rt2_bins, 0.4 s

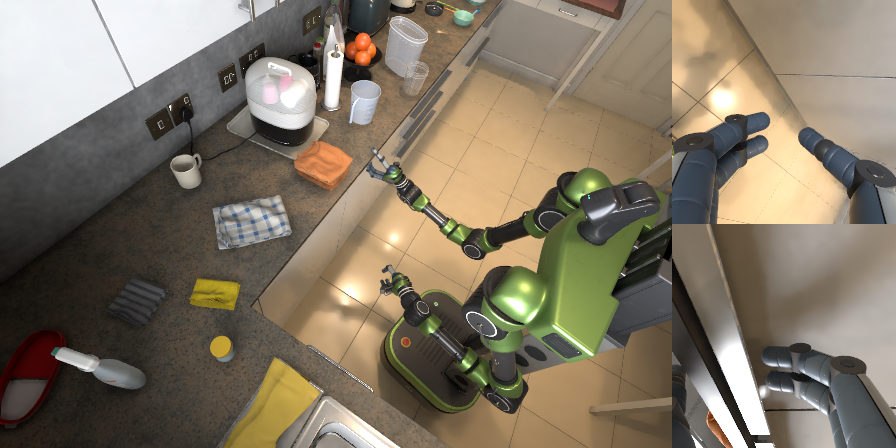R 743 -127 840, 94 35 5, 5 1 -100, 68, tips 0 -93 135, 12 -8 133, -12 -8 133. L 389 130 651, 62 -25 -74, 61 -44 66, 25, tips 0 22 146, 12 -21 147, -12 -21 146. Base. Camera 234 749 1903, 31 -44 -84, -73 -68 9

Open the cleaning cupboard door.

0 134 129 131 129 127 128 118 128 128 128 128 128 128 128 128 128 128 128 128 128 128 128 204 128 128 128 128 128 128 128 128 128 128 128 128
